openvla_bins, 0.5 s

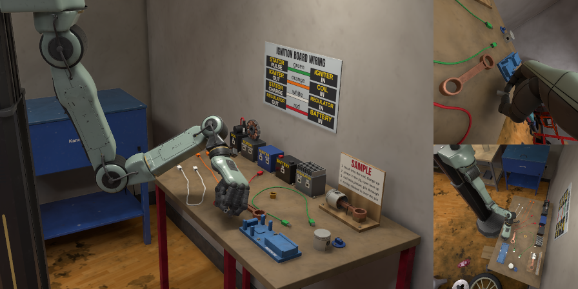R 29 203 1504, -26 96 4, 66 20 -73, 0, tips 23 42 129, 24 69 131, 8 53 82, -13 50 72. Base. Camera 734, 0 -94 -35

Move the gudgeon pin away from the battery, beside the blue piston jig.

132 123 130 80 100 171 0 128 128 128 128 128 128 128 128 128 128 128 128 128 128 128
